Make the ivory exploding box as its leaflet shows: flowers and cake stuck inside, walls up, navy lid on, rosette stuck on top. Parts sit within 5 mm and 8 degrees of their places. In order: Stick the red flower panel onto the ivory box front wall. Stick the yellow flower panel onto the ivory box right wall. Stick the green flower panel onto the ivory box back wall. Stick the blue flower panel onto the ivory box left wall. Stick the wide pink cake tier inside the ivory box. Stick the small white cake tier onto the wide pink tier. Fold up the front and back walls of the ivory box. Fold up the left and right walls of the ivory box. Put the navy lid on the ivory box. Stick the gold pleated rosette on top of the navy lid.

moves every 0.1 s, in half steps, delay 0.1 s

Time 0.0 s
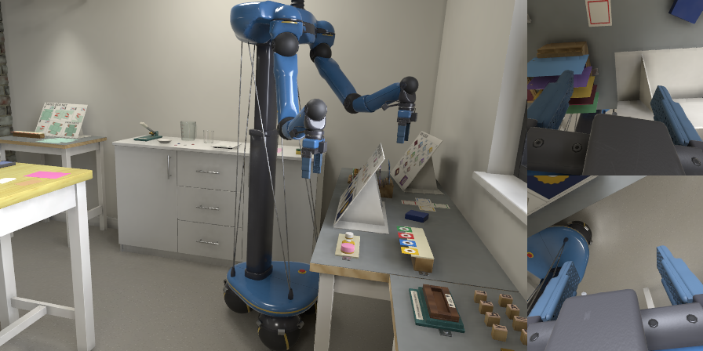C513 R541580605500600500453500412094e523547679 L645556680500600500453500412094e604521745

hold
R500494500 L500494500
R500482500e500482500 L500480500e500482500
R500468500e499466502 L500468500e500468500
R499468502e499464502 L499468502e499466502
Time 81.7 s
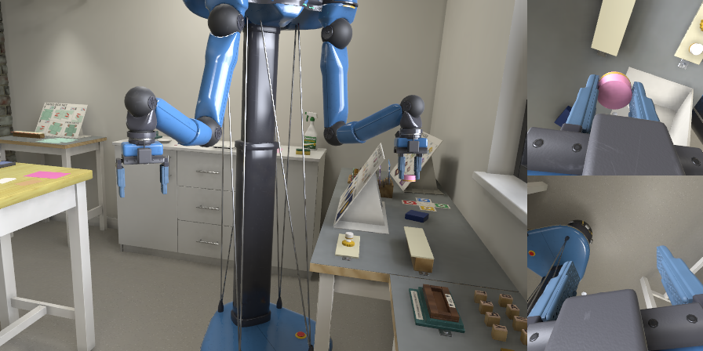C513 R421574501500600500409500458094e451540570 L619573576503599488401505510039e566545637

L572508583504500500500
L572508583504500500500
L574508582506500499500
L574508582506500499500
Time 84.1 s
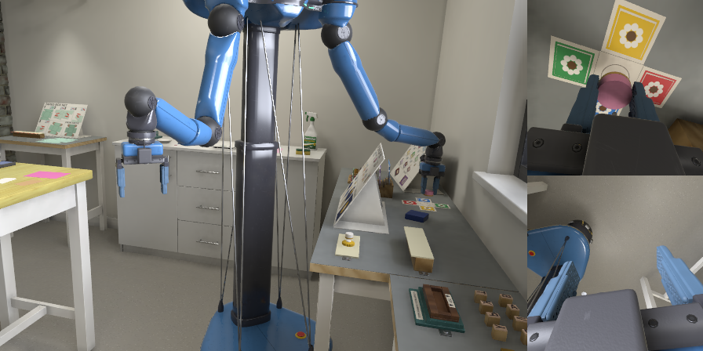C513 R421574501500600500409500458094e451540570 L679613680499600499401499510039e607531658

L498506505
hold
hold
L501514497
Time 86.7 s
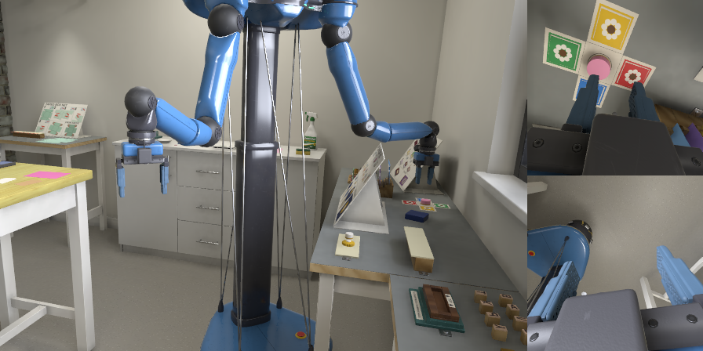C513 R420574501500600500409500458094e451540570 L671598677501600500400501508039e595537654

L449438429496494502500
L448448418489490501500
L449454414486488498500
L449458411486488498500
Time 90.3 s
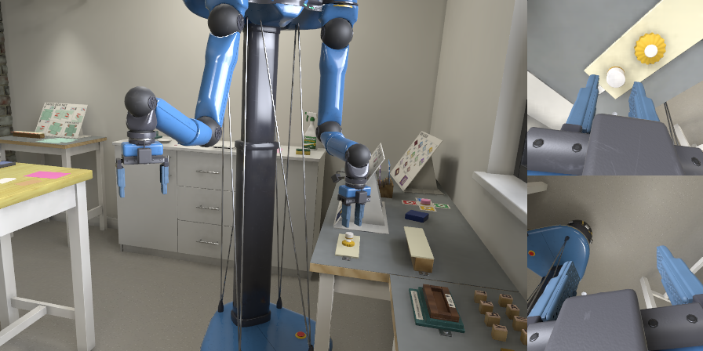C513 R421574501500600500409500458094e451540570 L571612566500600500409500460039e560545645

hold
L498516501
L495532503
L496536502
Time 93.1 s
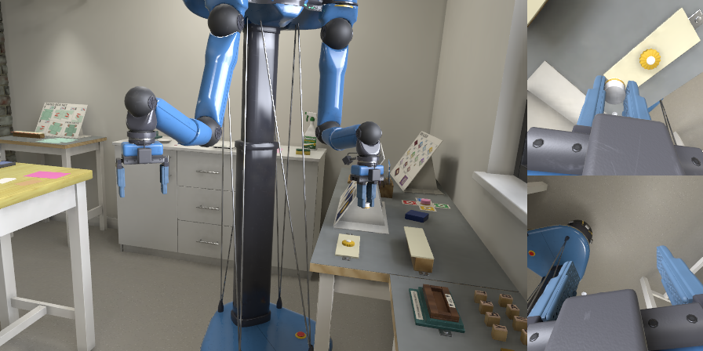C513 R421574501500600500409500458094e451540570 L582592562504599490409499460025e560545644

L570420503488498493500
L576428520488496493500
L579436536490492493500
L580448549496482495500
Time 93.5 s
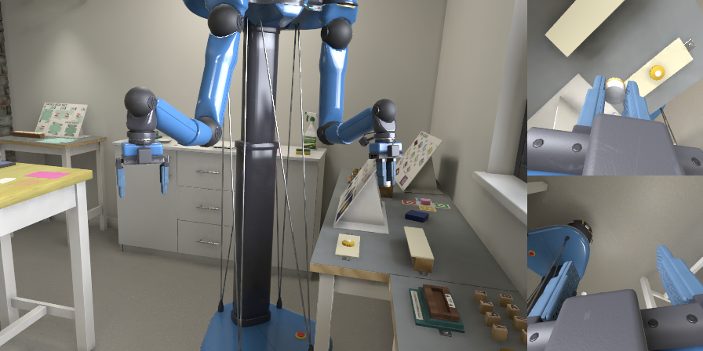C513 R421574501500600500409500458094e451540570 L598574563508598481409500458025e561545642

L581458559500474496500
L580468566502472495500
L580476571502472495500
L578482576502474495500
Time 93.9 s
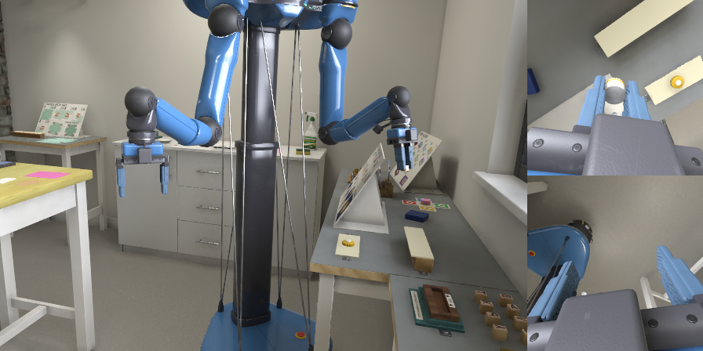C513 R421574501500600500409500458094e451540570 L615564576515597481417501444025e561545641

L575484580502476495500
L575486580502476495500
L576486582503476496500
L576488582503476496500
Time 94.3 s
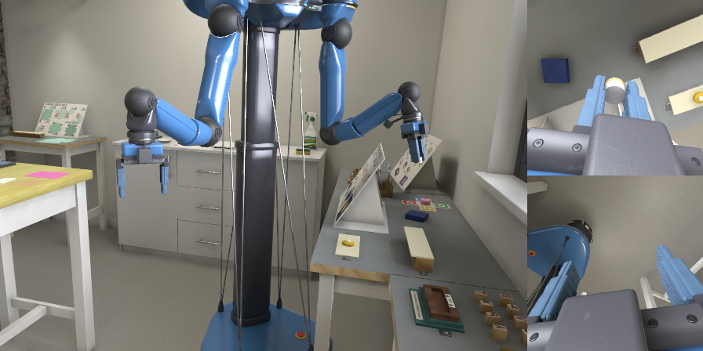C513 R421574501500600500409500458094e451540570 L632561593521597484429504429025e563545641

L575488580500476496500
L575488580500476496500
L575488580503476496500
L573490581503476496500
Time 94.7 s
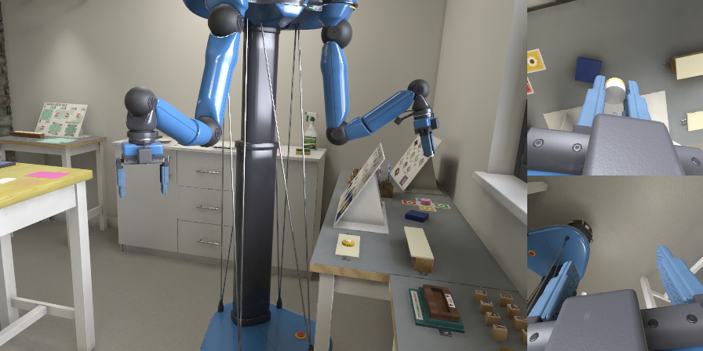C513 R421574501500600500409500458094e451540570 L648558611525596488443505418025e570545640

L574490582503474496500
L572498583502474495500
L569508585502472495500
L563520588503472496500
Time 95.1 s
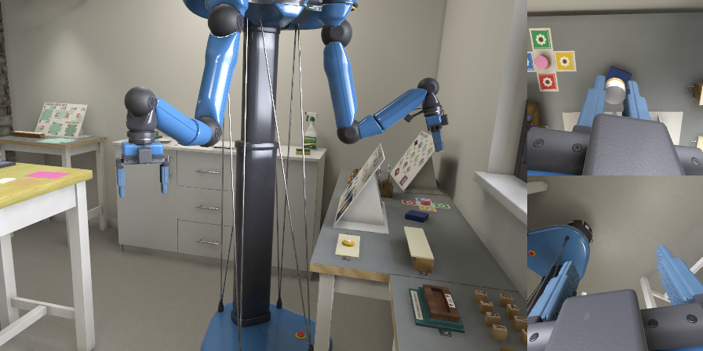C513 R421574501500600500409500458094e451540570 L664556629529595494459507409025e580543641

L557530588501474497500
L547546586500482504500
L536560581501492513500
L524572575501498517500
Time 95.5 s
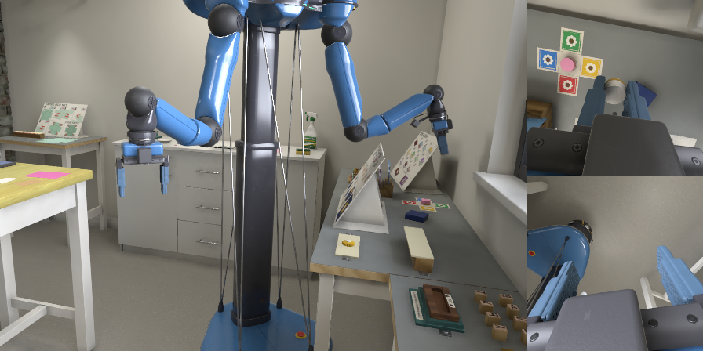C513 R421574501500600500409500458094e451540570 L676563648529596500476507403025e587541645

L517580569501500515500
L507588563501500515500
L499592555501500515500
L497592554500500513500
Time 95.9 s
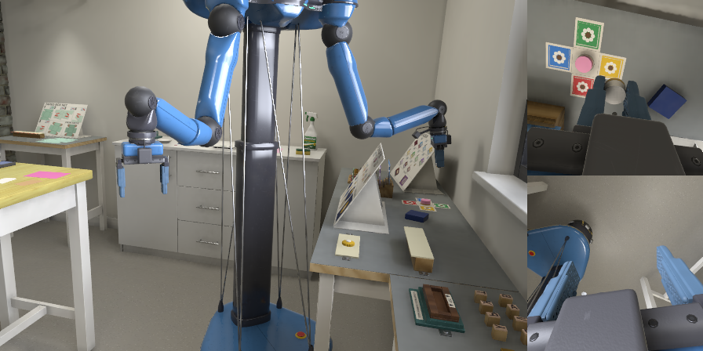C513 R421574501500600500409500458094e451540570 L680580664517599500476504403025e593539649

L494594554500500513500
L495592551501500515500
L496586548501500513500
L498566538501500511500
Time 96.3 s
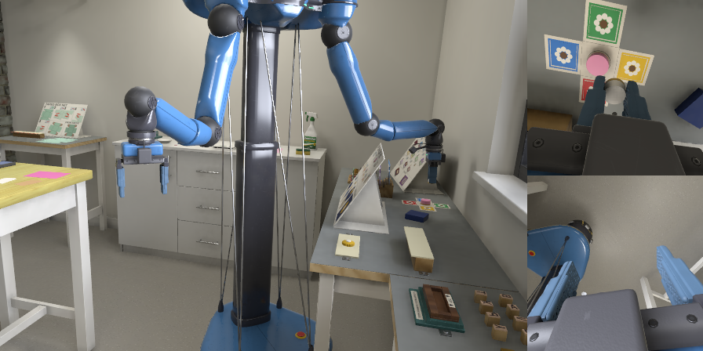C513 R420574501500600500409500458094e451540570 L679600676506600499476501403025e599536654

L497548526
L498524514501500502500
hold
hold
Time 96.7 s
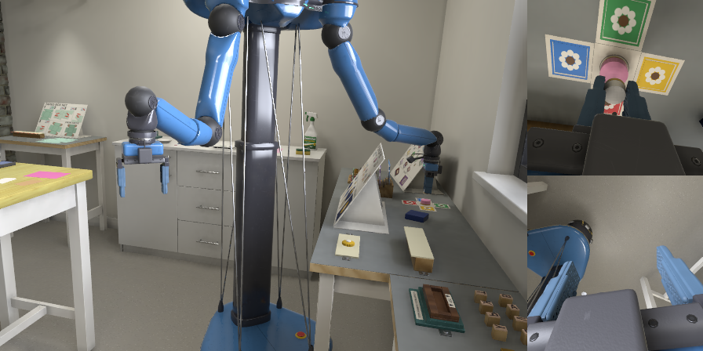C513 R421573501500600500409500458094e451540570 L679612682500600499476499403025e605532658

hold
L502516499
L503532501
L503532501
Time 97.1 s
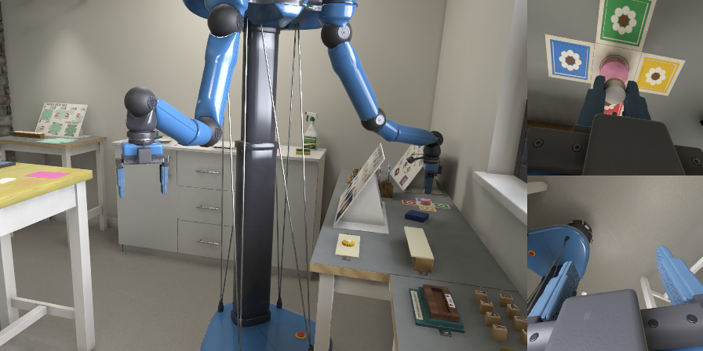C513 R420574501500600500409500458094e451540570 L679613682500600500476500403025e606531658

L503524501
L500516500
L500510500
hold
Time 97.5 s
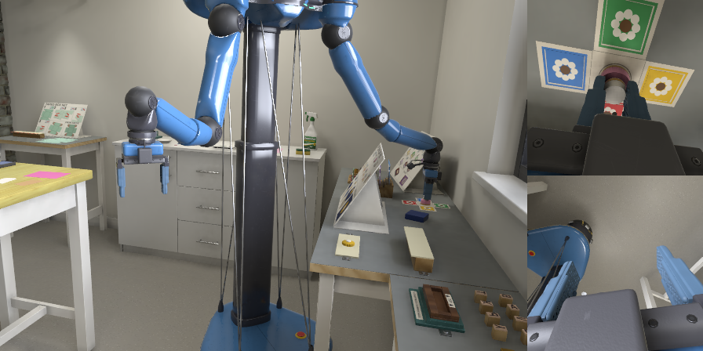C513 R421574501500600500409500458094e451540570 L679619682500600500476500403025e609529659

hold
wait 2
L500504500
hold
hold
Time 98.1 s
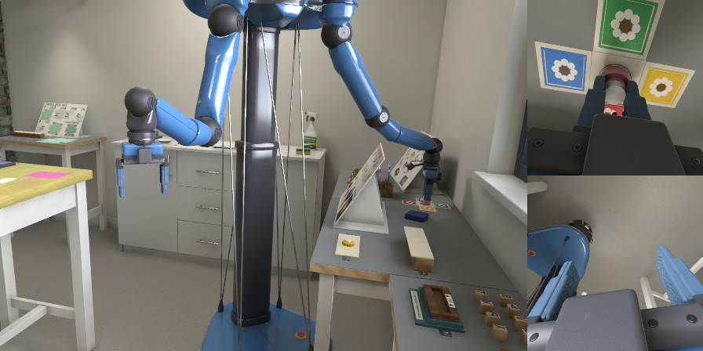C513 R420574501500600500409500458094e451540570 L679619682500600500476500403025e609529659

hold
L500494500
L500484500
L500472500
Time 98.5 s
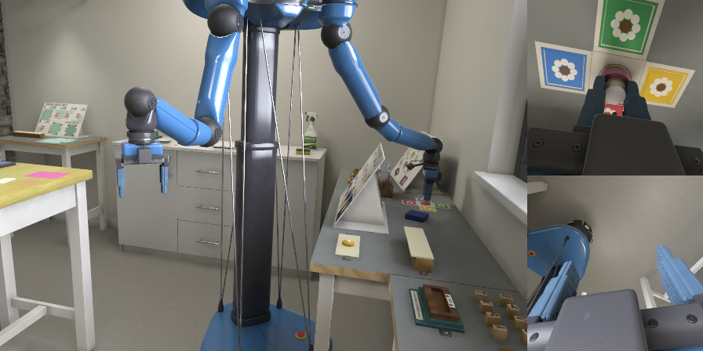C513 R421574501500600500409500458094e451540570 L679619682500600500476500403025e609529659

L500468500
L500480500
hold
L500500500
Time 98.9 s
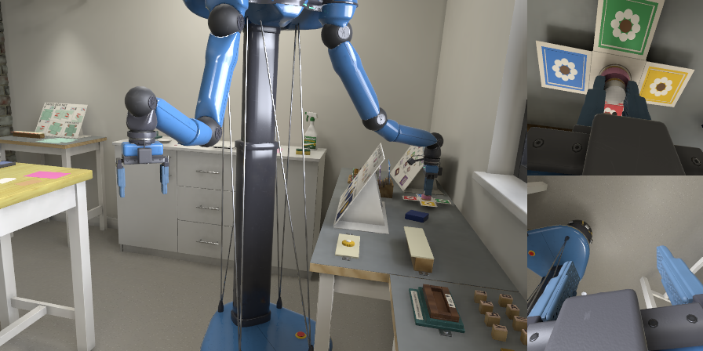C513 R421574501500600500409500458094e451540570 L679613682500600500476500403025e606531658

hold
L499496498500502500500
L496478486500510500500
L491458471500518500500
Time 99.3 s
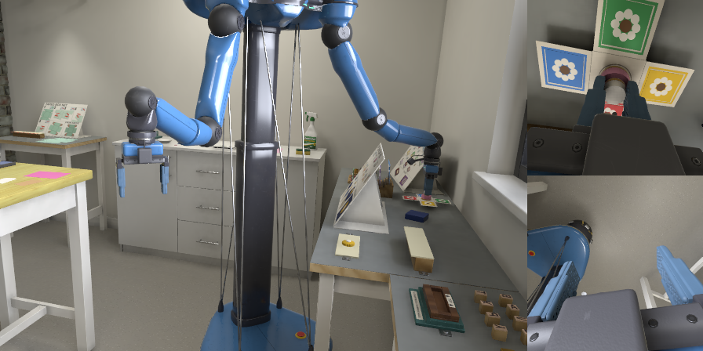C513 R421574501500600500409500458094e451540570 L679613682500600500475500403025e606531658

L487442458500526500500
L484430448501530502500
L479430441501532502500
L476434439498532501500
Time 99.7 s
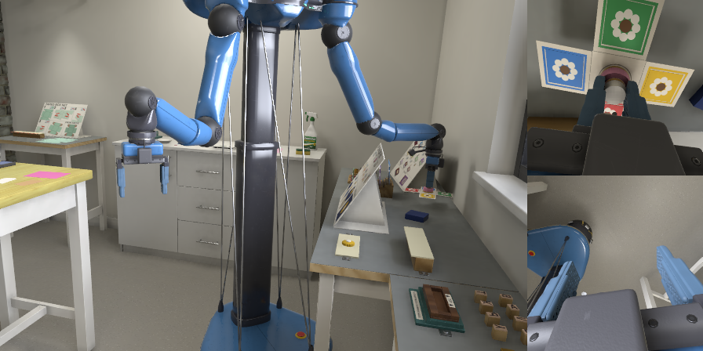C513 R421574501500600500409500458094e451540570 L677601673500600500458500409025e599536653

L471442434498528501500
L469448429498524501500
L464454424496522497500
L464458422492522493500
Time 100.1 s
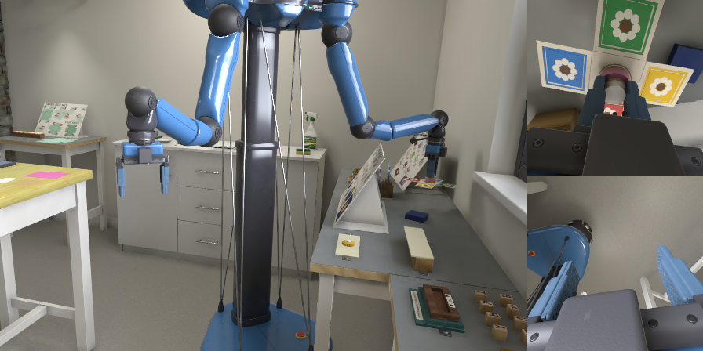C513 R421574501500600500409500458094e451540570 L671587658501600500439500421025e592539648

L461462421491520491500
L460464419492518493500
L460468419492516493500
L458470420492514493500
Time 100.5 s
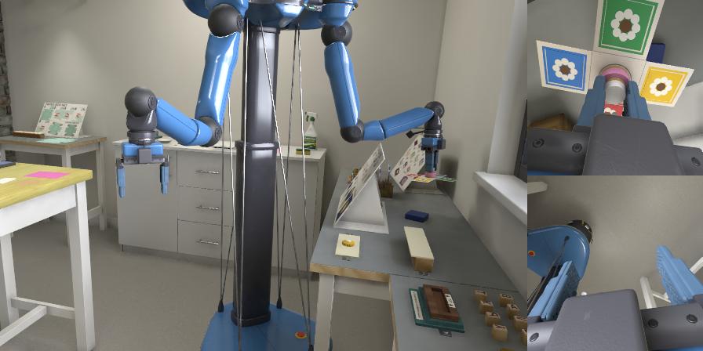C513 R421574501500600500409500458094e451540570 L662578641507600494428501431025e582543643

L458472420492514493500
L457472418492516493500
L457470418493516494500
L457470418493514494500
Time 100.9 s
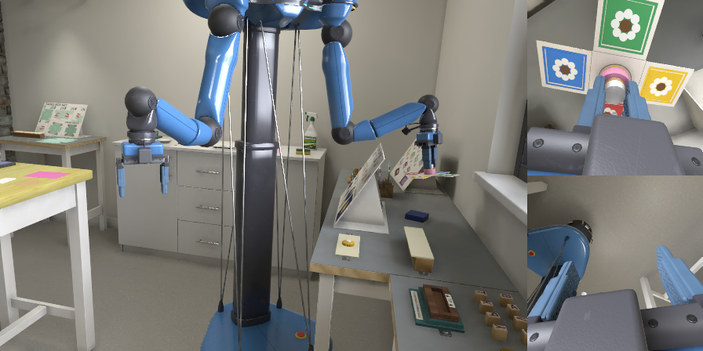C513 R421574501500600500409500458094e451540570 L653572623512599488420502440025e573544641

L457472418492514493500
L457472418492514493500
L458472420492516493500
L460470419492516493500
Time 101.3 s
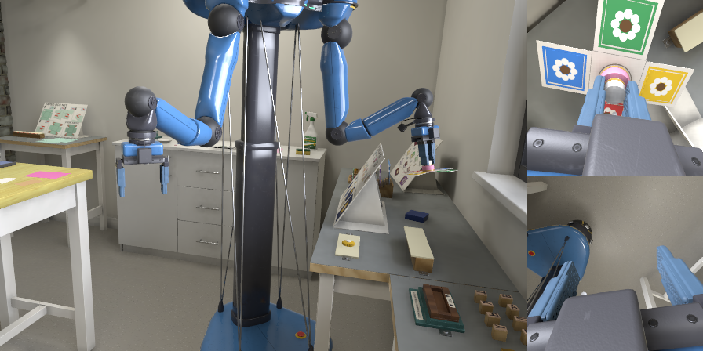C513 R421574501500600500409500458094e451540570 L644565605516597482414504448025e568545640

L459470418493514494500
L457470418493514494500
L457472418492516493500
L457472417492516493500
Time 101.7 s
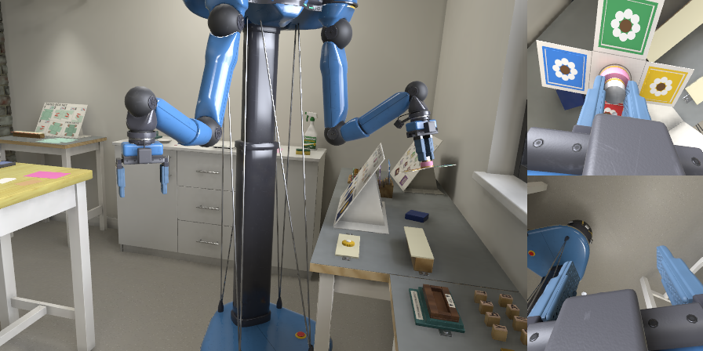C513 R421574501500600500409500458094e451540570 L634559587519595476409507458025e567545639

L453474418492516493500
L449478420492516493500
L445486424489516492500
L439494427489518492500
